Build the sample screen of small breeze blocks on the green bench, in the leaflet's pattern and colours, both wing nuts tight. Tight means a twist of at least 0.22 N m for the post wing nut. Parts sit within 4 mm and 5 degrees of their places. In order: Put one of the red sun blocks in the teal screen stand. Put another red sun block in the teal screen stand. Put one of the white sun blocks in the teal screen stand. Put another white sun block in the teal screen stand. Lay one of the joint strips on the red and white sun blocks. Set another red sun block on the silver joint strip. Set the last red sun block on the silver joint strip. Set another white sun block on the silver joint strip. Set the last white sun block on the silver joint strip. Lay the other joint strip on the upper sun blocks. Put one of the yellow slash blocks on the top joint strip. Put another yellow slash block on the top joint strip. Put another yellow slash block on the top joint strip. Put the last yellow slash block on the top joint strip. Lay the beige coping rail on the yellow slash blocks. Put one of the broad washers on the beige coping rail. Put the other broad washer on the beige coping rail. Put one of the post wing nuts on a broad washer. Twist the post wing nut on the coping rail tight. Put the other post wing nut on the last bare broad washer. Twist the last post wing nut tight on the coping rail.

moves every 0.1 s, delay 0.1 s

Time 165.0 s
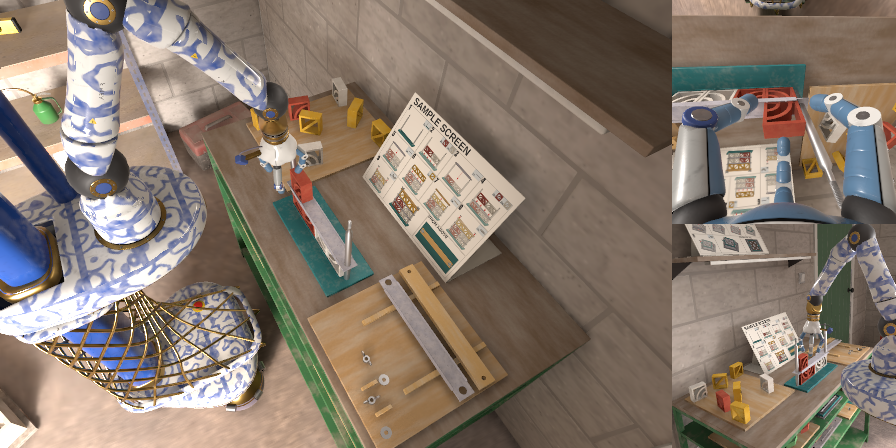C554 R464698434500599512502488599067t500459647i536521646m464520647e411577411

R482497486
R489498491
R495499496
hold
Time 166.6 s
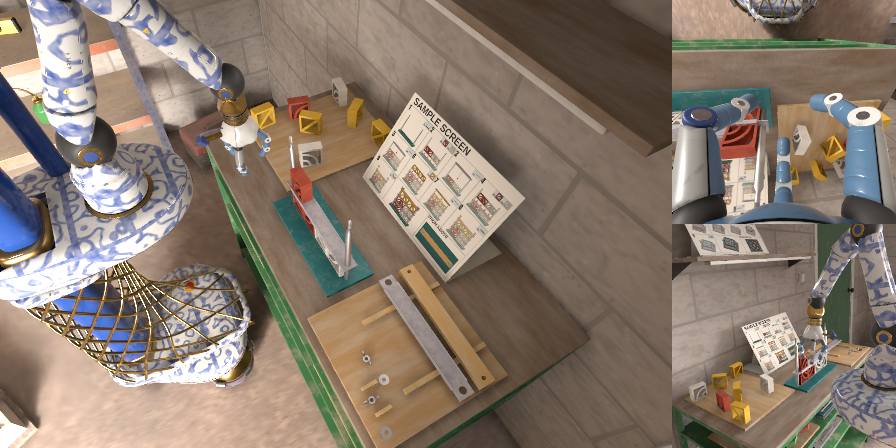C554 R442697449499599512502488599067t500459647i536521646m464520647e391574427

B500516500
hold
hold
hold
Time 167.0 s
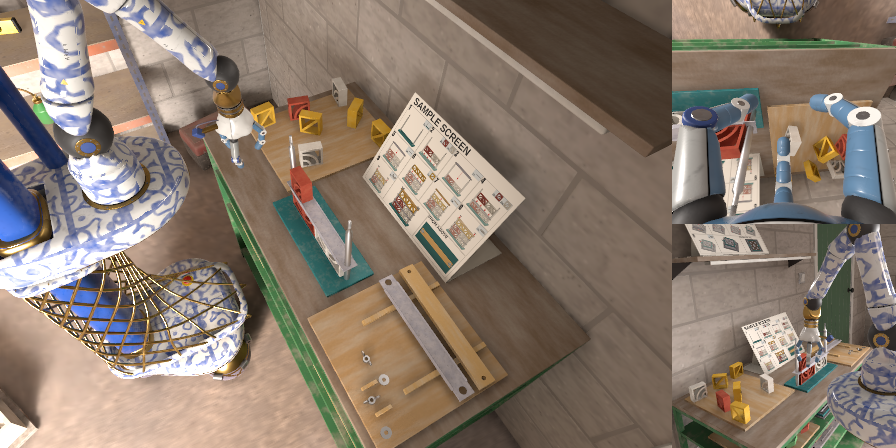C554 R439697454499599512502488599067t500459647i536521646m464520647e387574433

hold
hold
hold
hold
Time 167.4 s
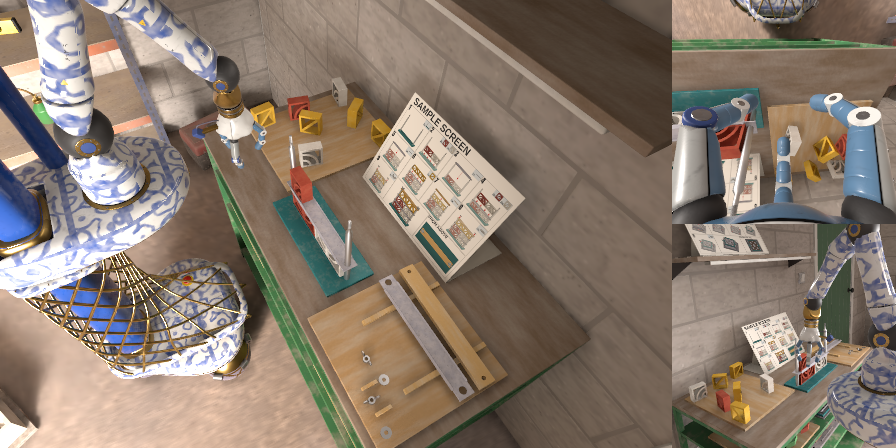C554 R439697454499599512502488599067t500459647i536521646m464520647e387574433

hold
R503501511500506500500t500505500i497498500m504498500
R508503524499514500500t500504499i495497499m505497499
R512505538498522500500t500513497i484490496m517491496
R515506549498529501500t500502500i498499500m502499500
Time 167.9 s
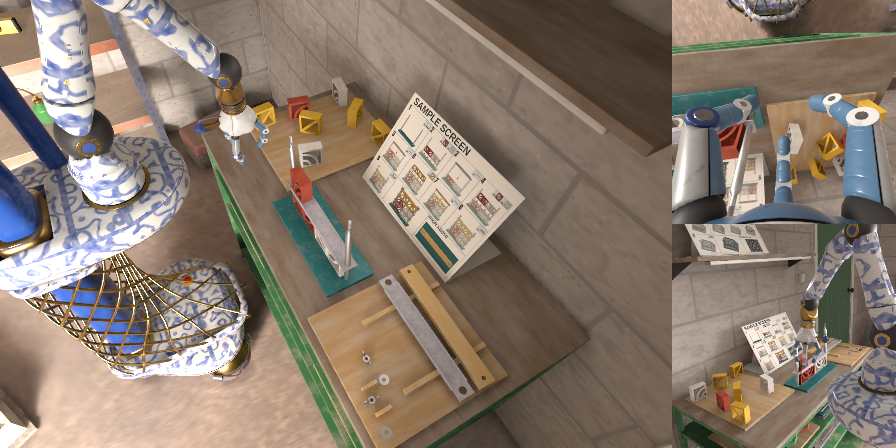C554 R441697459500599511513489599061t500462647i533519646m467519646e389575436

R518507557499533500500t500508499i491495498m509495498
R519507562499535500500t500495502i506504502m494504502
R519507563498537500500t500496501
R520508563498537500500
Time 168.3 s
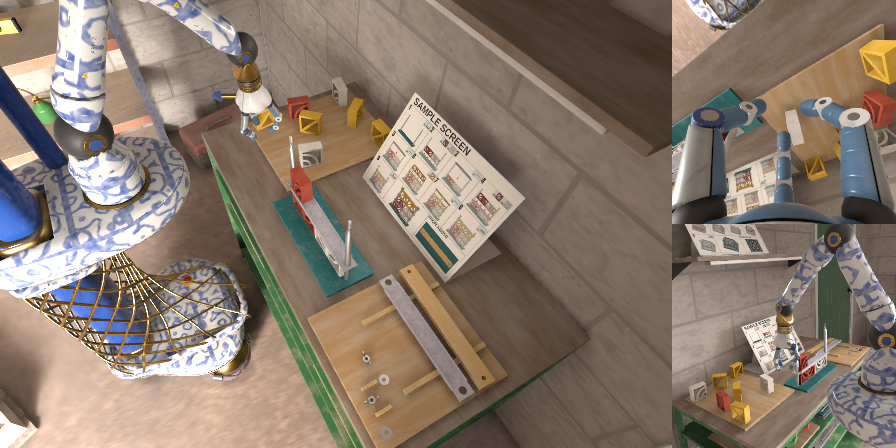C554 R448700483503600507558493581044t500469646i525515645m475514645e395581452

R520508563499537499500
R520508563499537499500
R520508564499537500500
R521508564499537500500
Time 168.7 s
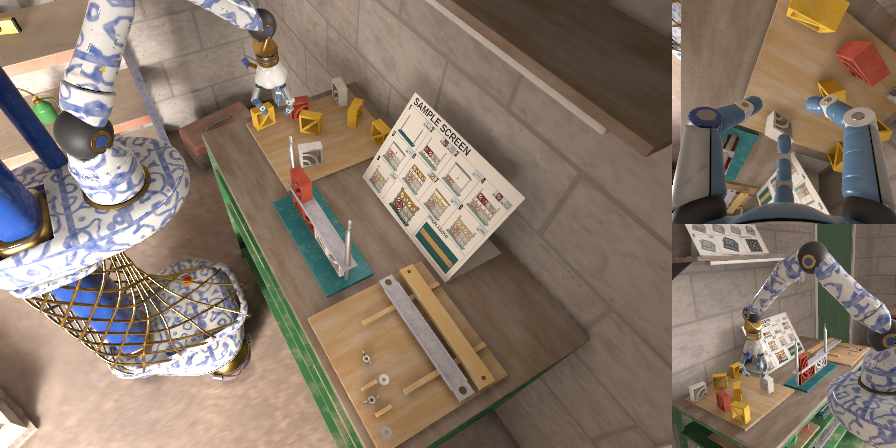C554 R456704511504600501593496538056t500464647i531518646m469518647e398595474

R520508561499535499500
R517509556499532499500
R512515541500524499500
R508522524500514500500
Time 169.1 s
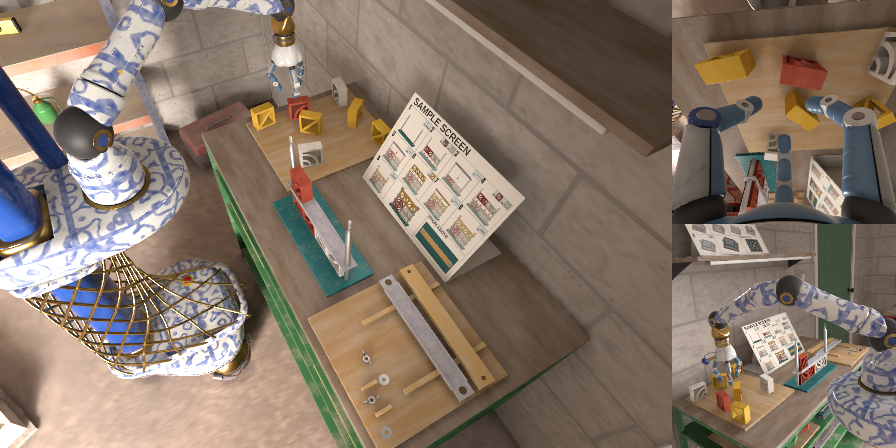C554 R464707538502600495599498486057t500464647i531518646m469518647e404620491

R505521511501506500500
R503517503
R501509500
hold
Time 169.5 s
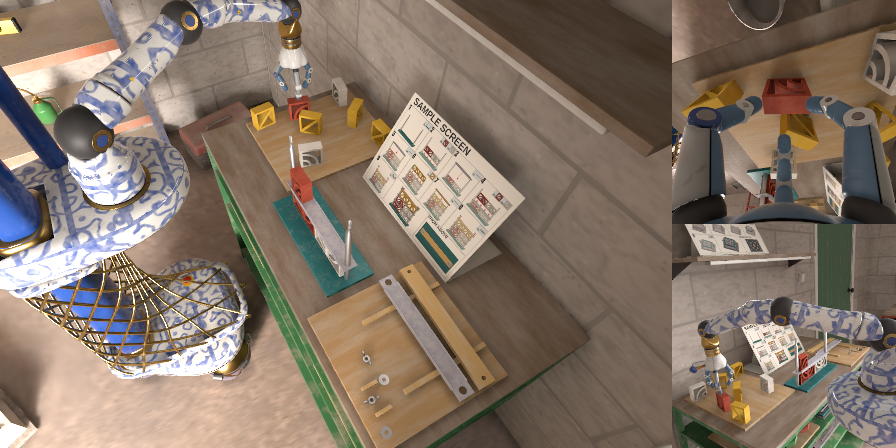C554 R466716545501600494596498473057t500464647i531518646m469518647e409633494

hold
hold
hold
R502507503
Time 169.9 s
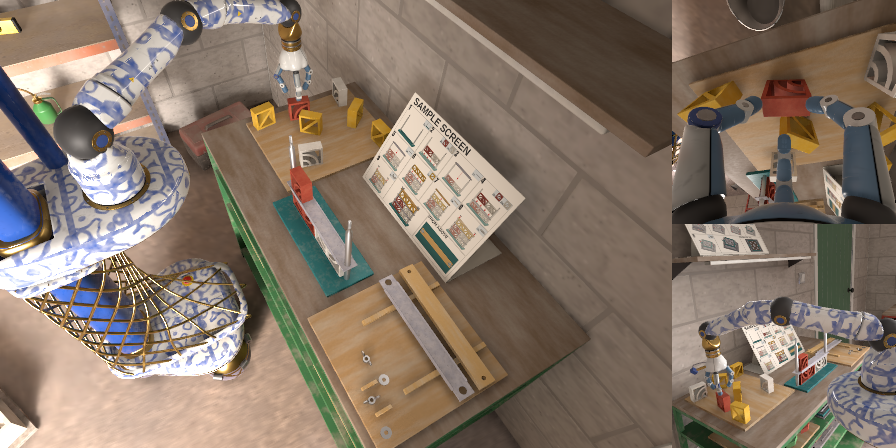C554 R466717544501600495596498473057t500464647i531518646m469518647e409633494

R504515506500499500500
R503515505
R501512502
R501510500
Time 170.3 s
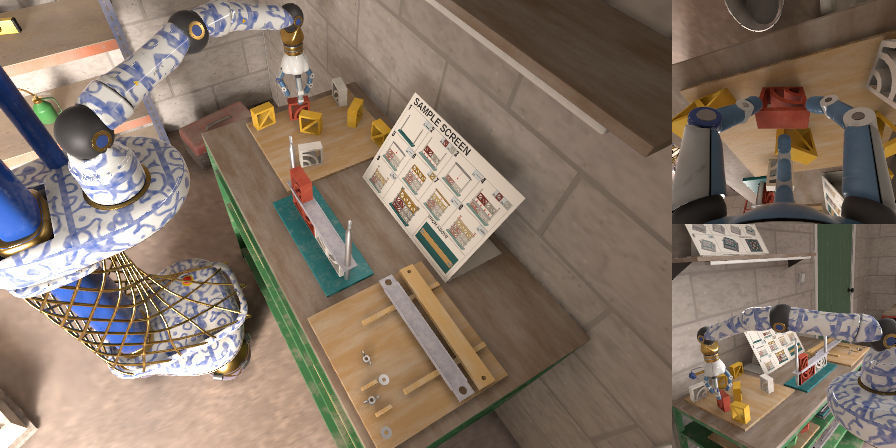C554 R467722546501600495596498474057t500464647i531518646m469518647e411639494

R501508500
R500505500
hold
hold
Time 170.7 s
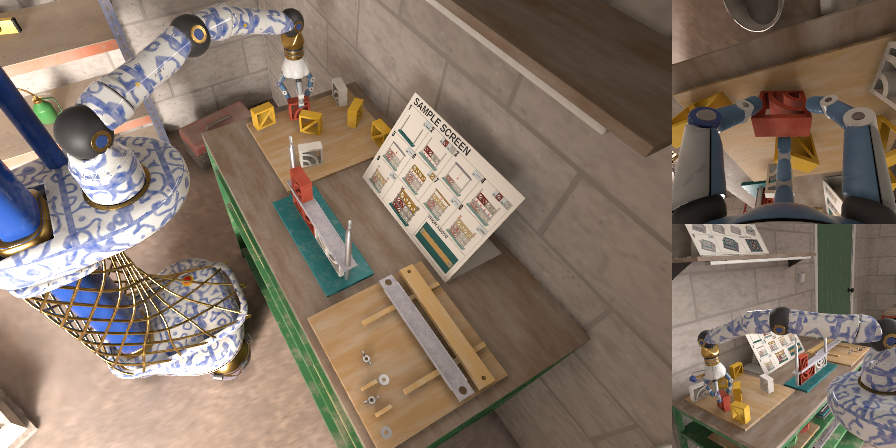C554 R467725546501600495596498474057t500464647i531518646m469518647e411641494

hold
hold
Rt500508500i493496500m508495500
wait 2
Ri497498500m508495499
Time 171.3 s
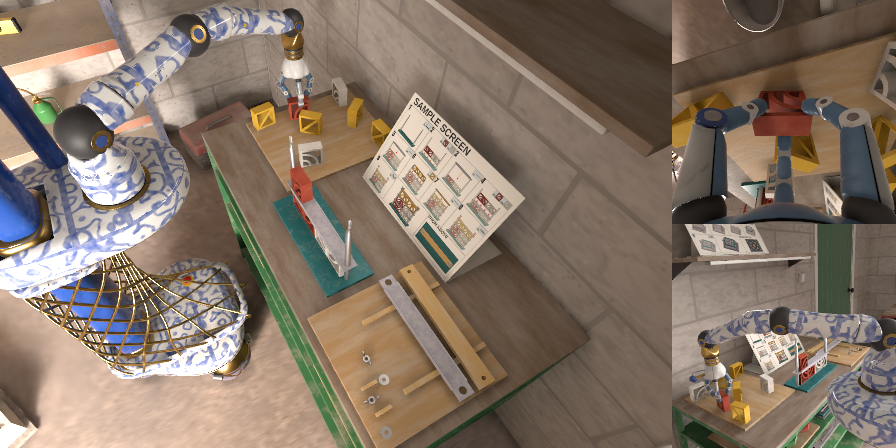C554 R468725546501600495596498474045t500470647i527515647m474515647e411641494

Rt500502500i496498500m511493498
Rt500503500i494497500m512492498
Rt500505499i493498499m513492496
Rt500506498i491499498m514491494
Rt500507497i491500497m513492494
Ri490502496
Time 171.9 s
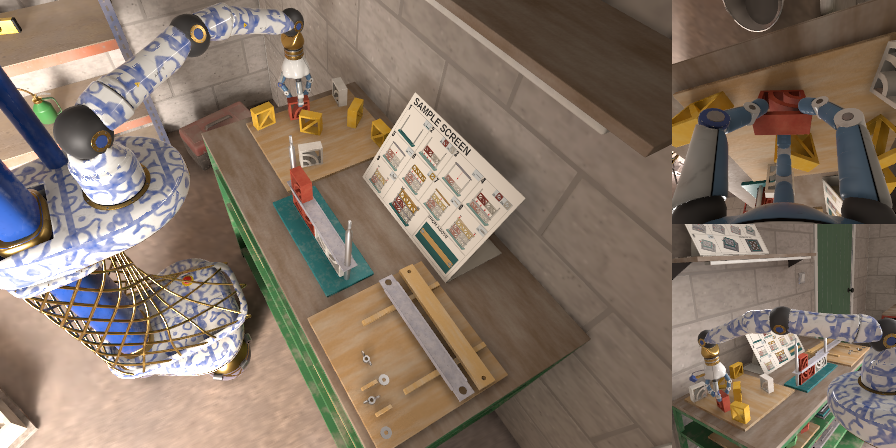C554 R468725546501600495596497474041t500471647i525513647m476514648e411641494

hold
hold
R500488500
R500475500
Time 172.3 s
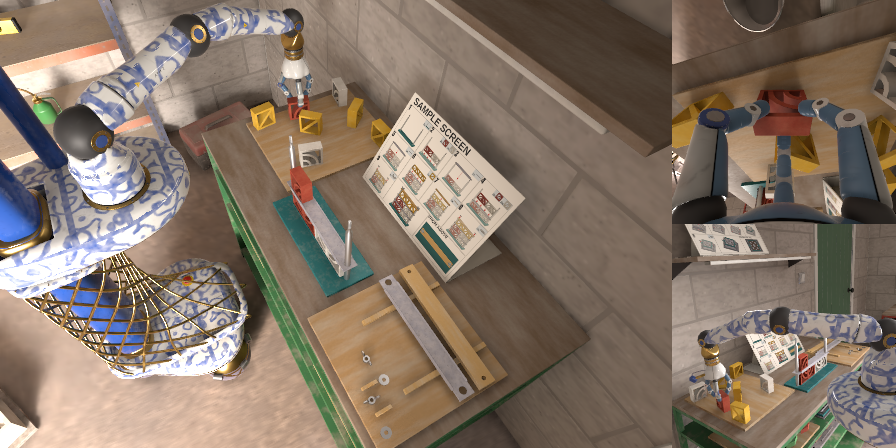C554 R467725546501600495596498474040t500473646i524514646m474515648e411641494

R500460500
R501449497500499500500
R504446486500494500500
R506452472499489500500e491458488
